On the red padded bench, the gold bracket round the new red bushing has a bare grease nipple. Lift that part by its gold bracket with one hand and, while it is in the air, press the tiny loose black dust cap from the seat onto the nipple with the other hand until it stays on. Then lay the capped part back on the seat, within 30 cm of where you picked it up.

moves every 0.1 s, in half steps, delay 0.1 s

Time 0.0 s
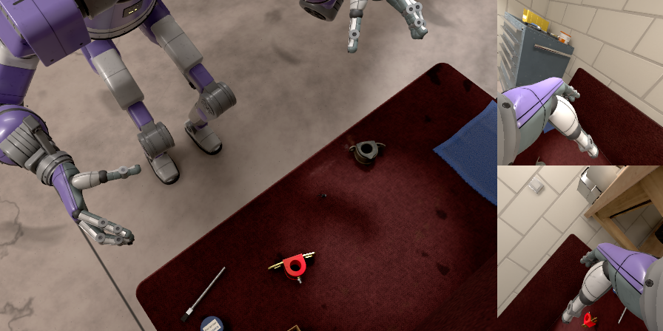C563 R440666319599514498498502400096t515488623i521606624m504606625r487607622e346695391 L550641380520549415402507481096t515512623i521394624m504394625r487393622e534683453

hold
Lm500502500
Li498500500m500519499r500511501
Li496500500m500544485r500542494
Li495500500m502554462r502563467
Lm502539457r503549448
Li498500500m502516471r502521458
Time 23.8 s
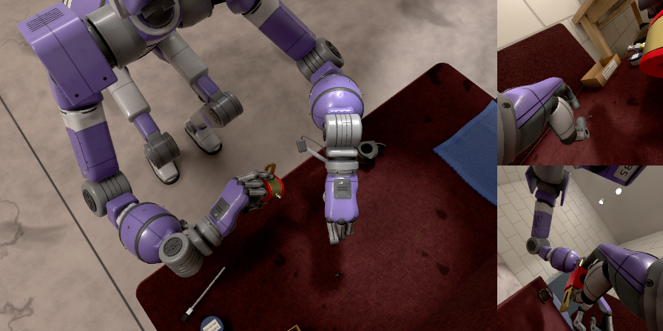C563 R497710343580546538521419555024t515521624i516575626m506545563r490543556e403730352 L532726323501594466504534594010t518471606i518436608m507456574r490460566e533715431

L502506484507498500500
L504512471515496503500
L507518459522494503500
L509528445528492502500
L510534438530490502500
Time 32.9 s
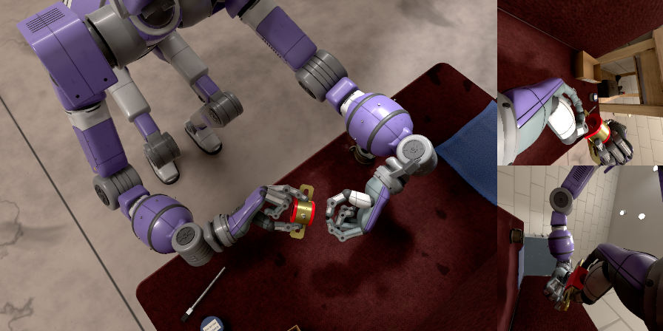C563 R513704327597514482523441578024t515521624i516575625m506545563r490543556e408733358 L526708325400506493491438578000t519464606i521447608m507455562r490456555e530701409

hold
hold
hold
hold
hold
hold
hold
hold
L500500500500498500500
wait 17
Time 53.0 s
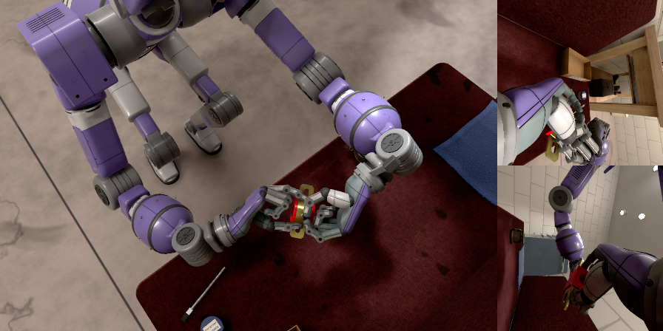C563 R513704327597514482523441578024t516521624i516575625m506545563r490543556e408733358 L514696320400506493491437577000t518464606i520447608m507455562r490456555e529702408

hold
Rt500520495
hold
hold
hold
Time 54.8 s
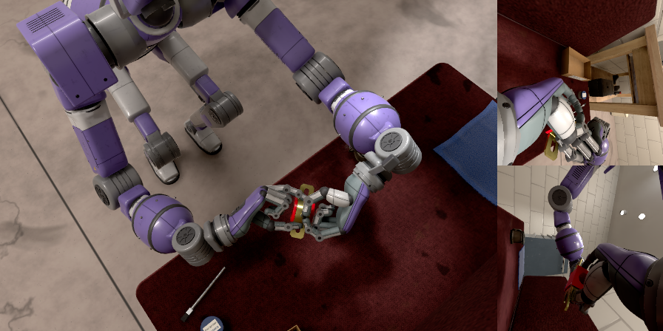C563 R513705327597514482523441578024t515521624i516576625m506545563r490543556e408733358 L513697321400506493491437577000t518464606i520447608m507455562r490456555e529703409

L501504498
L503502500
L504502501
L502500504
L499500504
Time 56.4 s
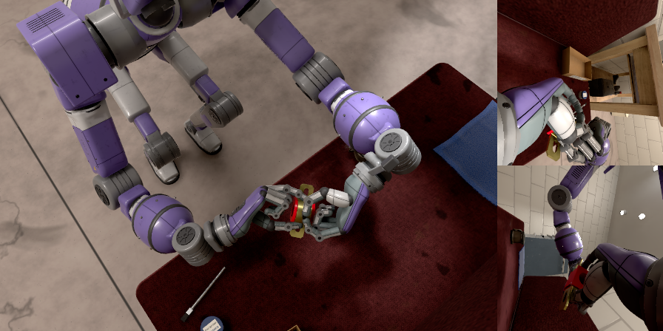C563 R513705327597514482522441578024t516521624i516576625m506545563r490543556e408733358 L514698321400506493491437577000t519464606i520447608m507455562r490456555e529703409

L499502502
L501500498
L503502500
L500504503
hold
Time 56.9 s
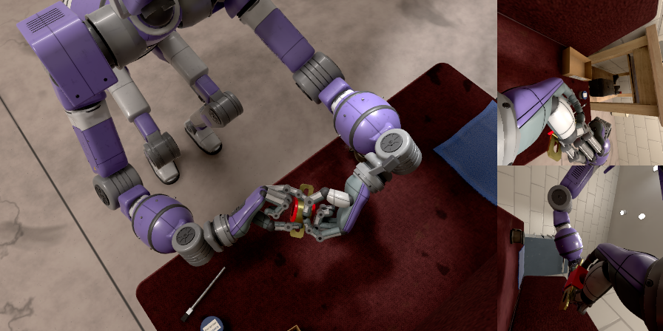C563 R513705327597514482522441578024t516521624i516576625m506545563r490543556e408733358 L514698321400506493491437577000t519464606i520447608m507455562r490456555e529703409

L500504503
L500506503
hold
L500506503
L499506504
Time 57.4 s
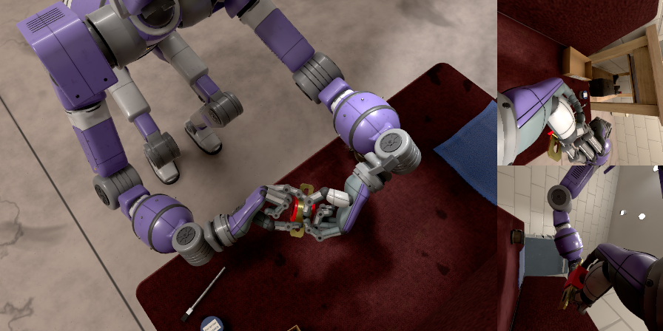C563 R513705327597514482522441578024t517521624i516576625m506545563r490543556e408733358 L514698321400506493491437577000t519464606i520447608m507455562r490456555e529703409

hold
L499506504
L500506503
hold
Rt497520495
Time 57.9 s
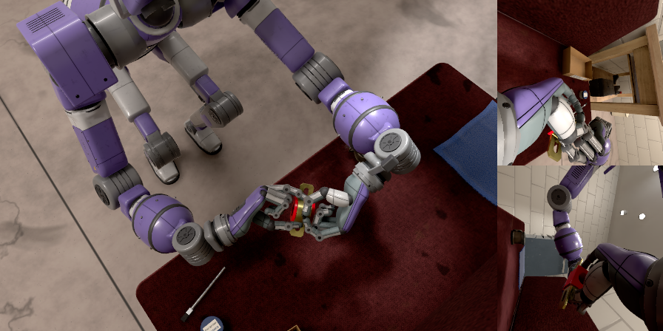C563 R513705328597514483522441578024t518521624i517576625m506545563r490543556e408733358 L514698322400506493491438578000t519464606i520447608m507455562r490456555e529704410

hold
hold
L500502503
L502502501
L501504498
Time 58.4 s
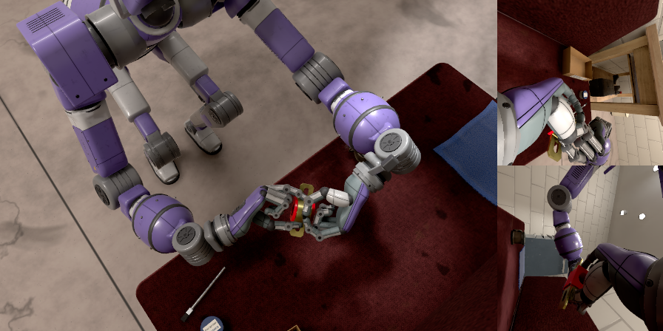C563 R513705328597514482522441578024t517521624i517576625m506545563r490543556e408733358 L514698322400506493491437577000t519464606i520447608m507455562r490456555e529703409

L498502499
Rt496519495 L496502499
L497500500
R500496497 L499498502
L500500503
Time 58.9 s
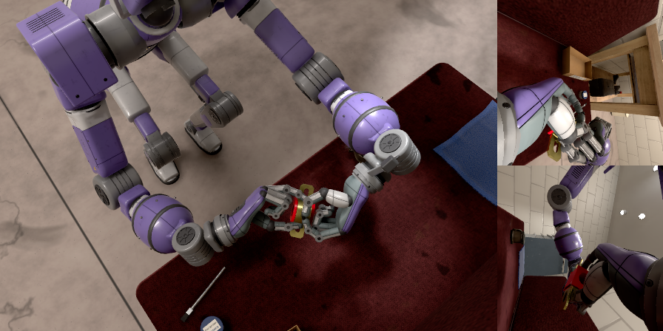C563 R513705327597514482522441578024t515521624i516576625m506545563r490543556e408733358 L513698321400506493491437577000t519464606i520447608m507455562r490456555e529703409

L500500503
L503498502
L503500502
L503500500
L502500497
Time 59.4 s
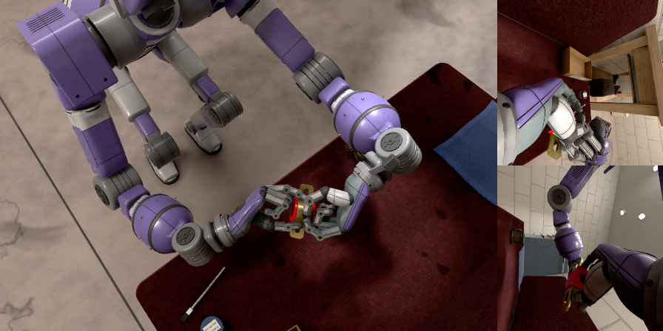C563 R513705327597514482522441578024t514522624i516576625m506545563r490543556e408733358 L514698321400506493491437577000t519464606i520447608m507455562r490456555e529703409

L501502498
Rt501519496 L501500498
L500502497
L501502498
L500504503
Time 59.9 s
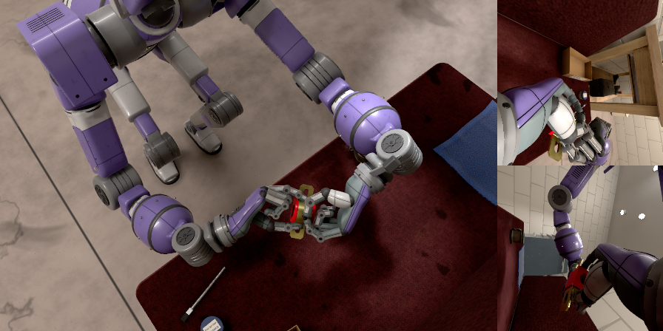C563 R513704327597514482523441578024t515521624i516575625m506545563r490543556e408733358 L514698321400506493491437577000t519464606i520447608m507455562r490456555e529702408

hold
hold
L500504503
hold
hold
hold
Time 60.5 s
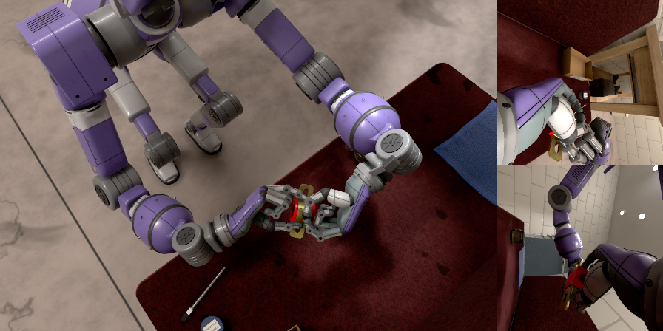C563 R513705327597514482522441578024t516521624i516575625m506545563r490543556e408733358 L514698321400506493491437577000t519464606i520447608m507455562r490456555e529703409

L500502497
hold
L497500500
L496498499
L496500499
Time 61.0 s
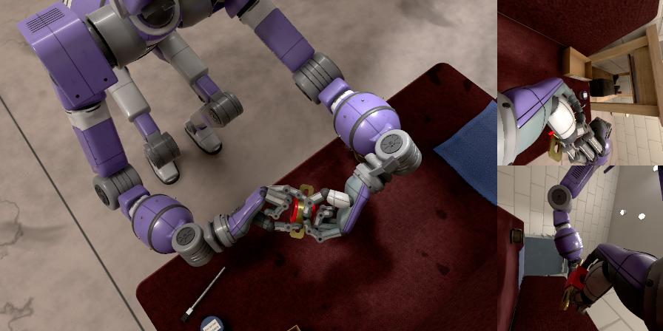C563 R513705327597514482523441578024t516521624i516575625m506545563r490543556e408733358 L514698321400506493491437577000t519464606i520447608m507455562r490456555e529703409

L499504502
hold
L503504502
L502504501
Rt498520495 L500504503
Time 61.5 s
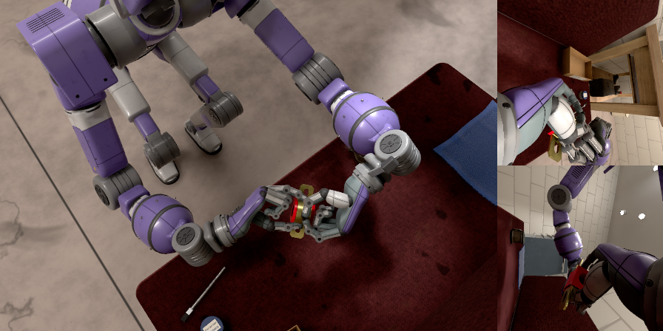C563 R513705327597514482523441578024t516521624i516575625m506545563r490543556e408733358 L514698321400506493491437577000t520464606i520447608m507455562r490456555e529703409

L499502502
L497500500t498492496
hold
L500504503
hold
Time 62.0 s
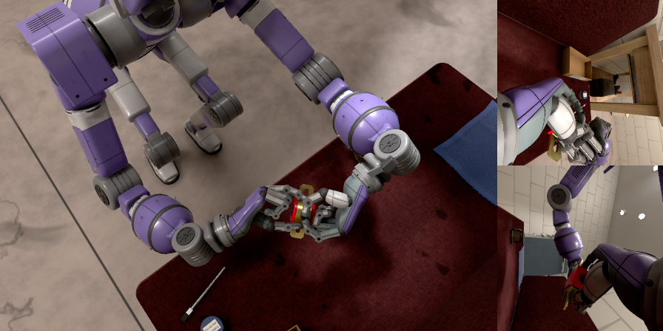C563 R513705327597514482522441578024t516521624i516575625m506545563r490543556e408733358 L513698321400506493491437577000t519464606i520447608m507455562r490456555e529703409

L500506503
L499506504
L499504504
L499502502
hold
L499504502
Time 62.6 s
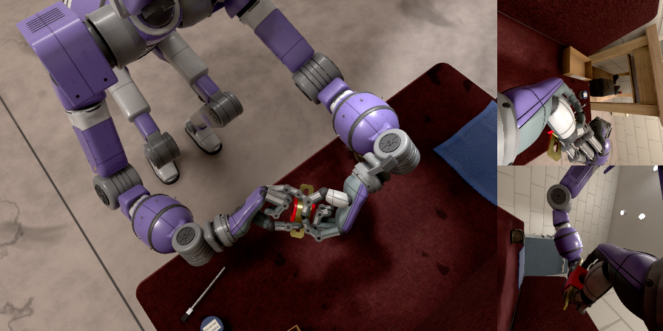C563 R513705327597514482522441578024t516521624i516575625m506545563r490543556e408733358 L513698321400506493491437577000t519464606i520447608m507455562r490456555e529703409

hold
L500506503
L499506504
L499502504
L500500503
L502502501
L500506503
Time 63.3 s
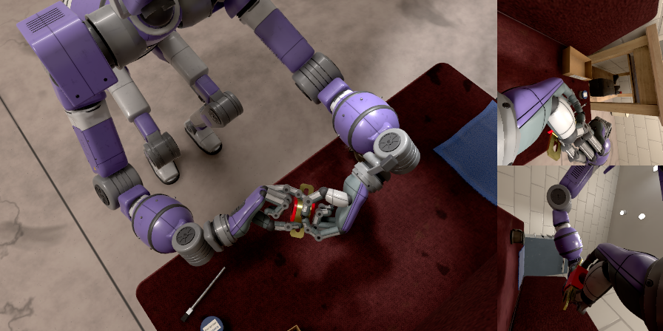C563 R513705327597514482522441578024t516521624i516575625m506545563r490543556e408733358 L513698321400506493491437577000t519464606i520447608m507455562r490456555e529704409

hold
L501506506
hold
L500502503
L500500503
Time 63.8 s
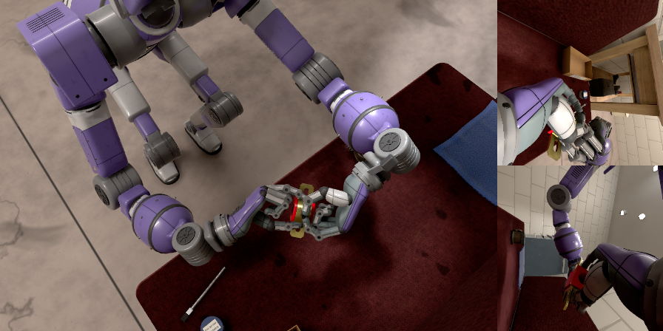C563 R513705327597514482522441578024t516521624i517576625m506545563r490543556e408733358 L513698322400506493491437577000t519464606i520447608m507455562r490456555e529704410

L500502503
hold
L500506503
hold
L500502503
L503500502
L503502502
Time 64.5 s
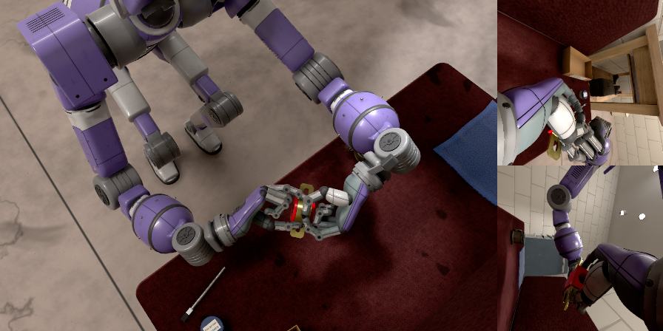C563 R513705327597514482522441578024t515521624i517576625m506545563r490543556e408733358 L513698322400506493491437577000t519464606i520447608m507455562r490456555e529704410

L502504501
L500506503
hold
L500504503
L502502501
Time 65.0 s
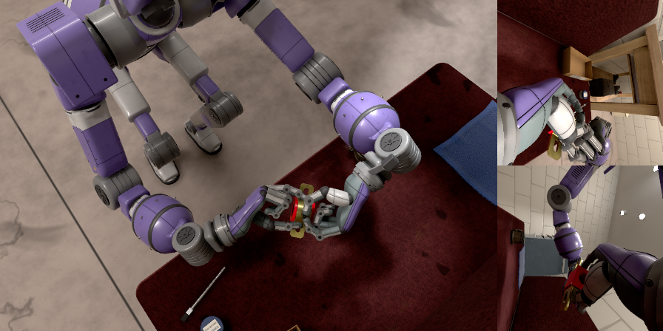C563 R513705327597514482522442578024t515521624i517576625m506545563r490543556e408733358 L514698322400506493491437577000t519464606i520447608m507455562r490456555e529704410

L503500500
L502502501
L500504503
hold
L500506503
L502504504
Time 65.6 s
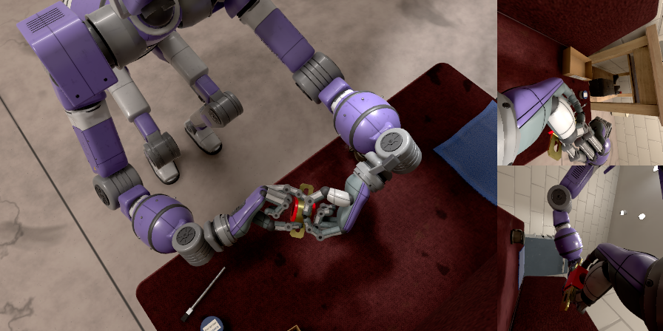C563 R513705327597514482522442578024t515521624i517576625m506545563r490543556e408733358 L514698322400506493491437577000t519464606i520447608m507455562r490456555e529703409

L503502502
L501502498t497492496
hold
L500506500
L500506503
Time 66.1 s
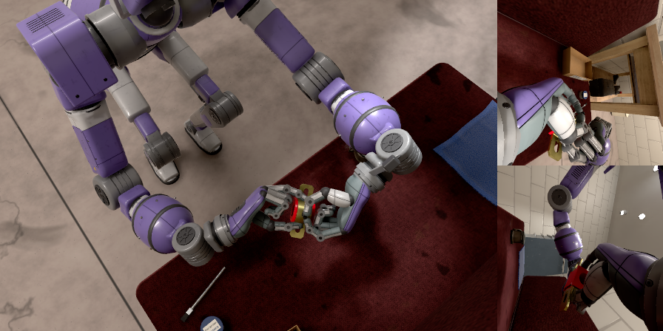C563 R513705327597514482522441578024t516521624i517575625m506545563r490543556e408733358 L514698321400506493491437577000t519464606i520447608m507455562r490456555e529703409

L500506503
L502506504
L504504501
L503504500
L499504502
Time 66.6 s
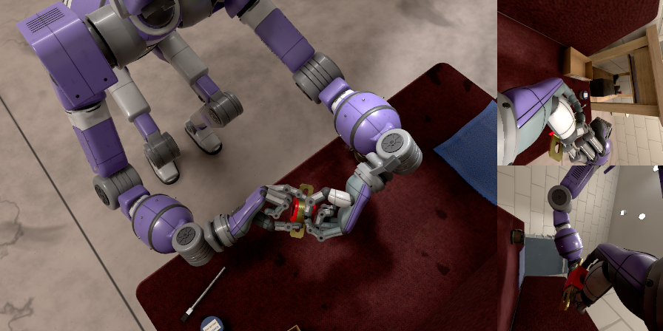C563 R513705327597514482522441578024t516521624i517575625m506545563r490543556e408733358 L514698321400506493491437577000t519464606i520447608m507455562r490456555e529703409

hold
hold
hold
hold
L501504498
L502504497
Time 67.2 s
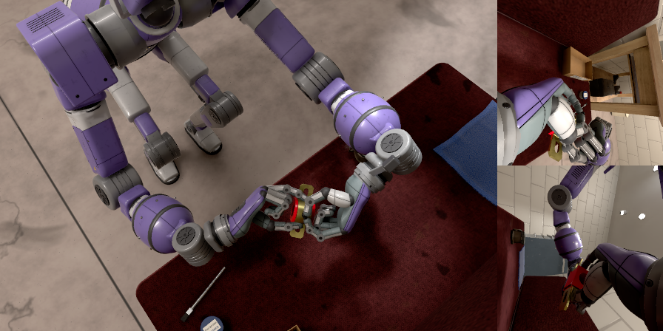C563 R513705327597514482523441578024t516521624i517575625m506545563r490543556e408733358 L514698321400506493491437577000t519464606i520447608m507455562r490456555e529703409

hold
L497502498
hold
L497502500
L498500499
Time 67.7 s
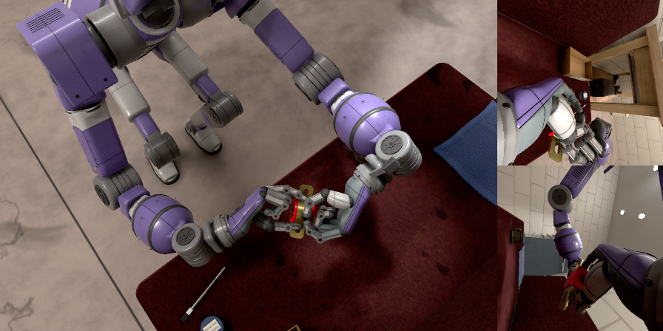C563 R513705327597514482523441578024t516521624i516575625m506545563r490543556e408733358 L514698321400506493491437577000t519464606i520447608m507455562r490456555e529703408

L498502499
L498502499
L496500499
L496500502
L499502502
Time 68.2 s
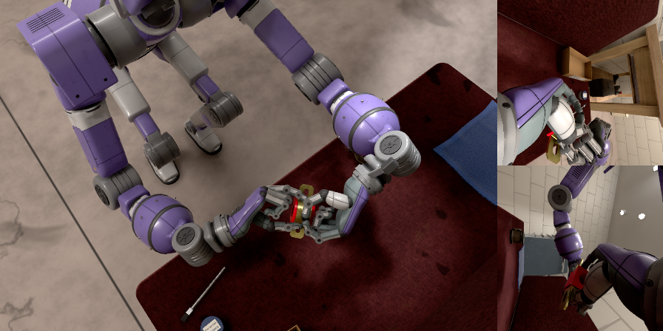C563 R513705327597514482522441578024t516521624i516575625m506545563r490543556e408733358 L513698320400506493491437577000t518464606i520448608m507455562r490456555e528703408

L502500501
L499500502
L499502504
L500506503
hold
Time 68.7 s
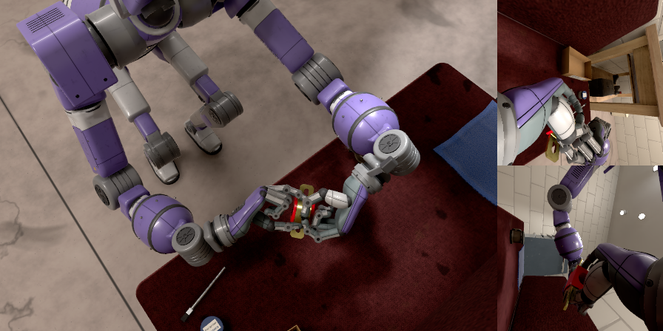C563 R513705327597514482522441578024t516521624i516575625m506545563r490543556e408733358 L513698321400506493491437577000t518464606i520448608m507455562r490456555e528703409

L502504501
L502500501
L499498502
L498500503
L500500503
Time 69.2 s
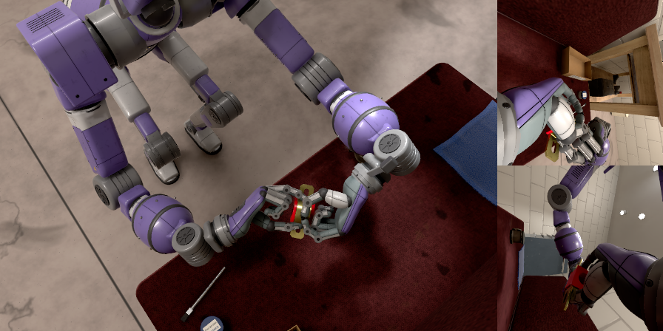C563 R513704327597514482522441578024t515521624i516575625m506545563r490543556e408733358 L513698321400506493491437577000t517464606i520448608m507455562r490456555e528703409

L500498503
hold
L500498503
L502498504
L500500503
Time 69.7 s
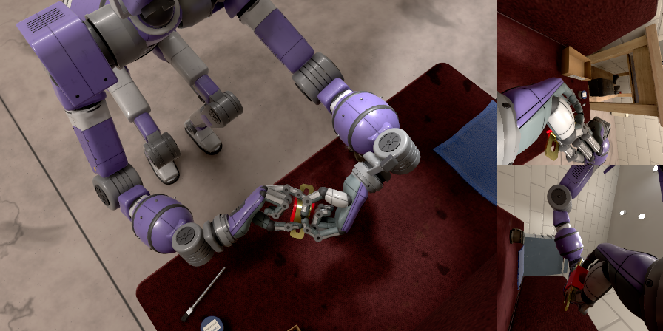C563 R513704327597513482522441578024t514521624i516576625m506545563r490543556e408733358 L513697321400506493491437577000t517464606i520447608m507455562r490456555e529703409

L500504503
hold
hold
L499502502
L500498503
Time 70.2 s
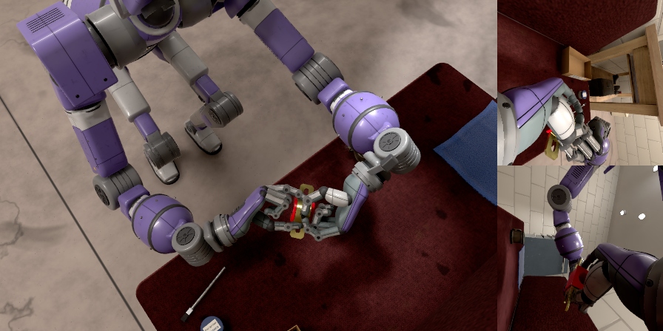C563 R513705327597514482522441578024t514521624i516576625m506545563r490543556e408733358 L513697321400506493491437577000t517464606i520447608m507455562r490456555e529703409

hold
L502500501
L504498501
Rt502520495
L503498502498500499500
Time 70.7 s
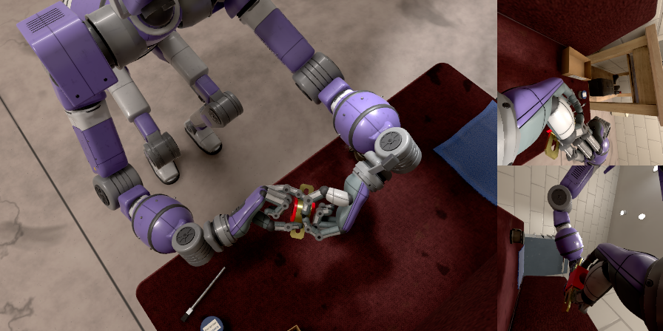C563 R513704327597513482522442578024t513522624i516576625m506545563r490543556e408733358 L513697321400506493491437577000t517464606i520447608m507455562r490456555e529703409

L504498501
L504500501
L502502501500500500500
L499502504
L500502503t501492497i502510492
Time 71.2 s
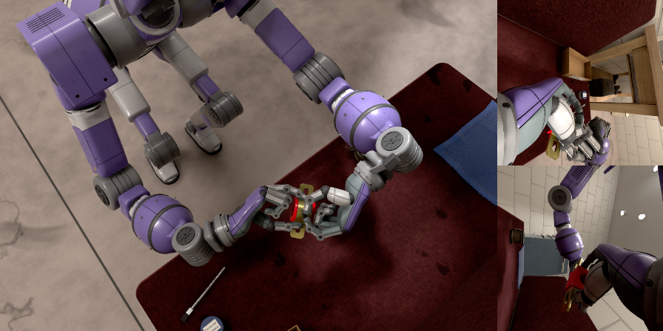C563 R513704327597513482522442578024t514522624i517576625m506545563r490543556e408733358 L514697321400506493491437577000t517464606i520447608m507455562r490456555e529703409

L500504503
L502502501
Rt503519495 L504500501
L504498501
L504498501
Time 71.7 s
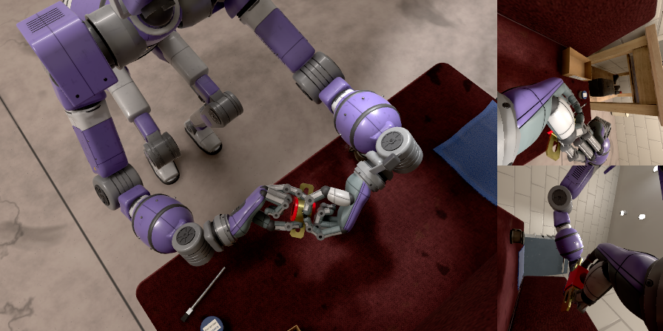C563 R513704327597513482522442578023t515522624i517577625m506545563r490543556e408733358 L514697321400506493491437577000t517464606i519447608m507455562r490456555e529702409

L504498498
hold
L503502502
L502502504
L502502504
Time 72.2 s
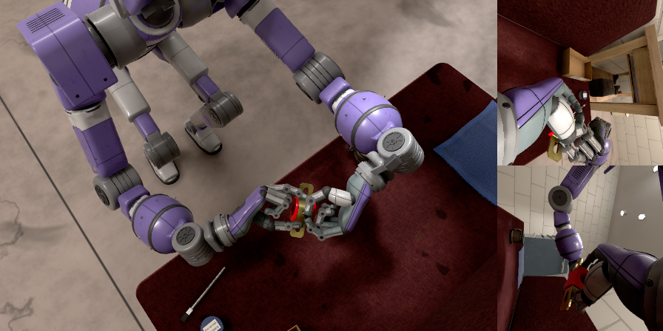C563 R514704327597513482522442578023t515522624i517577625m506545563r490543556e408733358 L515697321400506493491437577000t517464606i519447608m507455562r490456555e529702409

L500502503
L500502503
hold
hold
Rt502520495i500479496 L502502501502498501500t501491495i503511491
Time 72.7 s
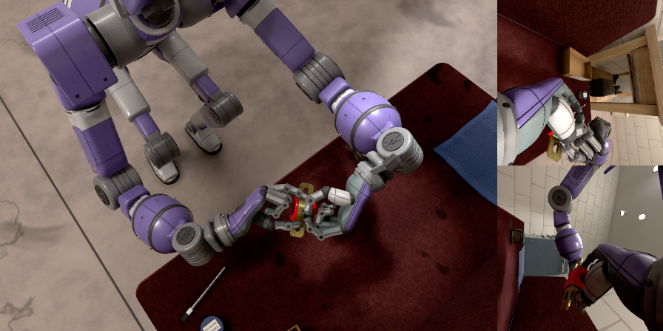C563 R513704327598514482522442578023t516522624i517577625m506545563r490543556e408733358 L514697321400506493491438578000t517464606i519447608m507455562r490456555e529702409

Rt503522494i501477495 L500502500502498504500t501490495
R498500496501498498500 L498502499501498506500i503512490
R498500496502496497500t502522494 L498502499500498507500
R498502496503492492500t501522494 L500502500500502507500
R501502496503486490500 L499502502500506507500
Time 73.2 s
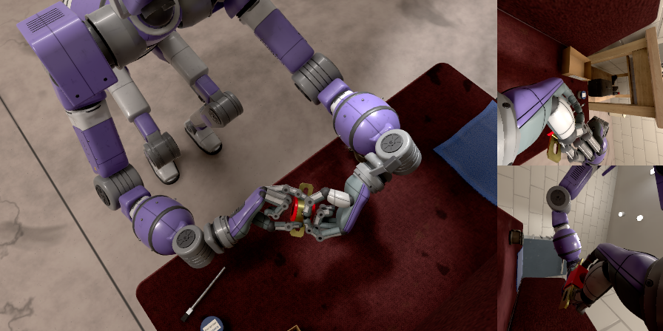C563 R513704327598511486518441578023t517523624i516577625m506545563r490543556e409733358 L514697321400501492493436577000t518464606i519447608m507455562r490456555e528703409

R501502496501484488500e517488483 L500500500498508506500
R499502494501484488500e510484475 L502500501499508504500
R499502494501484488500 L499502502501508506500
R501502496501484488500 L499502502500508507500
R501502496502482487500e521482481 L499500502498510506500
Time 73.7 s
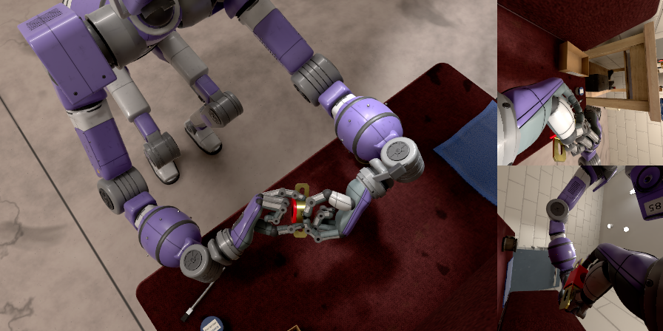C563 R513705327600500501500439580023t516523624i516577625m506545563r490543556e413729353 L514698321400496499502436577000t518464606i519447608m507455562r490457555e527700405

R502502497504482488500e517478473 L497500500498510506500
R502502497503482490500 L497502500500508507500
R502502497501484488500e525478479 L496502502500508507500
R504502498502484487500 L494502501498510506500
R504502498502484487500e529474479 L493502500497510508500
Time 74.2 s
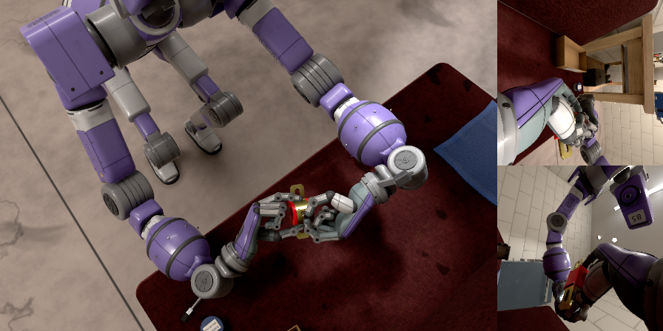C563 R513705326598490515482440578023t516523624i516577625m506545563r490543556e419724347 L514698322401492507511437577000t518463606i519446609m507455562r490457553e527695402

R506500499501488491500
R504498501502492494500 L493500500499504504500
hold
hold
hold
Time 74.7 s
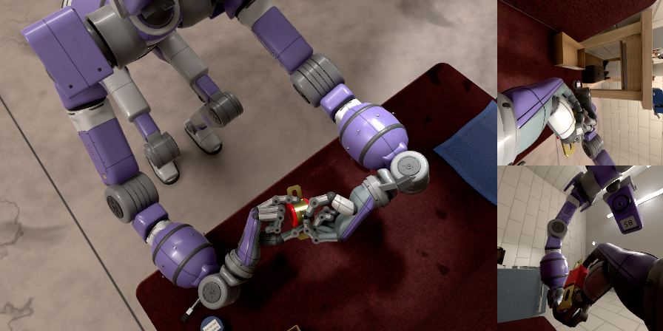C563 R513705326597486520475440576023t516523624i516577625m506545563r490543556e421721345 L514698322401490509513437576000t518463606i519446609m507455562r490457552e527693400

R505498503500500500500 L494500501497500505500
R507498505500502503500 L494500501497498505500
R505498506501508506500 L497502500499494504500
R504496505500512507500 L497502500499490504500
R503496507499514509500 L497500500498488503500e508532527
R501496506499516509500 L499500502498488503500
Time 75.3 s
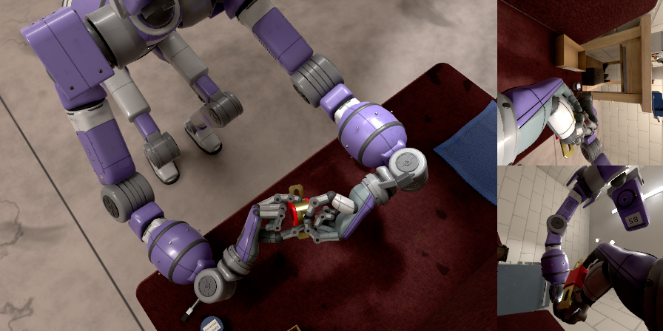C563 R513705326599492513484440578023t517523624i516577625m506545563r490543556e415724347 L515698322401490504509437577000t518463606i519446609m507455562r490457553e528699404

R501498506497516510500 L499500502498488503500
R500498503497516510500 L499500502499488502500
R502496504497516510500 L500500503498490499500
R500496503497516510500t499522494 L500500503500490497500
R499498502497518510500 L499498502502490497500
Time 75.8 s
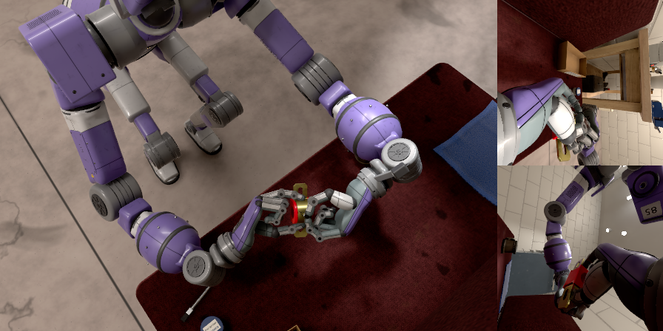C563 R513705327600502499502441581023t518523624i516577625m506545563r490543556e407727349 L515698322401491494501438579000t518463606i519446608m507455563r490456555e528704410

R499498502497518510500 L499498502502492497500
R500498503497516510500 L500500503501492496500
R502498501499514509500 L500500503501492496500
R500500500498512506500 L502500501501494496500
R500500500499508504500 L500500500501496498500
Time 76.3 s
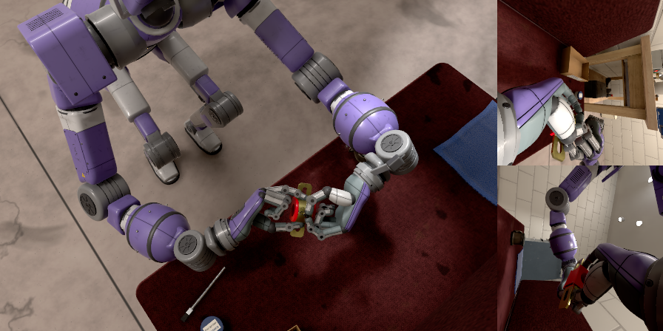C563 R513704327598511485519444580023t516523624i516577625m506545563r490543556e401728349 L515698322401495487493438578000t518464606i519447608m507455563r490456555e529707413

hold
L502498501500498500500
Lt499495498i502510492
Lt499497499i501507495
hold
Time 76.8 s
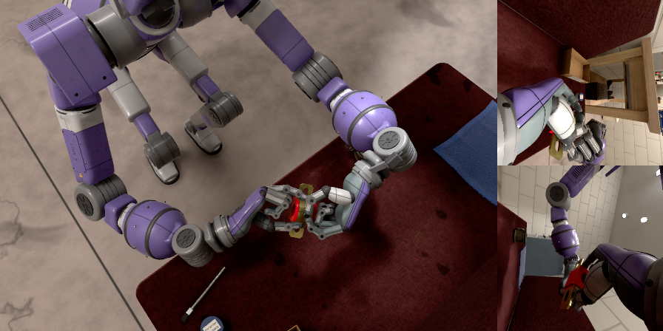C563 R513704327598513482522444580023t515523624i516577625m506545563r490543556e400728349 L515698322401496486491438578000t518464606i520447608m507455562r490456555e529707413

Rt501524493i502473493
Rt502526492i503471492 L500500500500502497500t500494498i502509493
Rt502527492 L500500500501504496500t501492497i503510492
Ri503471492 L500502500501506491500t501491496i503512491
R499498502 L500502500501508488500i502511491
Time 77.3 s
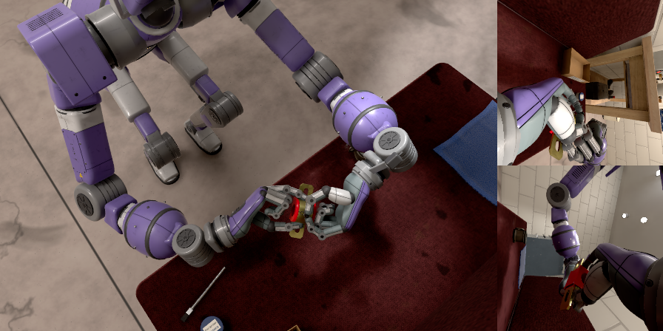C563 R513705327598513482522444580023t515523624i516577625m506545563r490543556e400728349 L515698322401498487491437578000t518464606i519447608m507455562r490456555e529706412

L500502500501508491500t500496498i502508494
L500504500500506493500
L500506503501504496500
L499506504t499494498
L499508504501500498500t499492497i500509493
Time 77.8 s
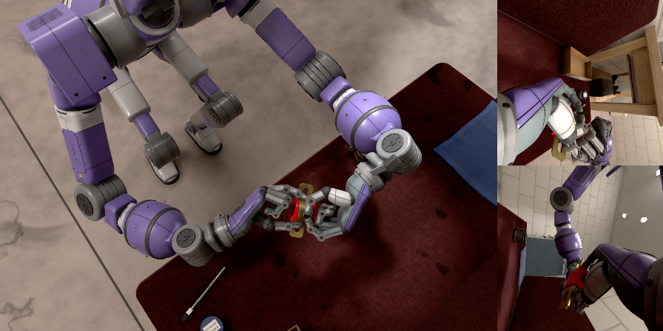C563 R513705327598513482522444580023t516523624i515576625m506545563r490543556e400728349 L515699322400504493492438578000t518464606i521447608m507455562r490456555e530703411

L498510506t499491496i500510492
L500510507t500489495i501512491
Rt498528491 L500512507t500488494i501513490
L500512507t500487493i502514489
L500512507
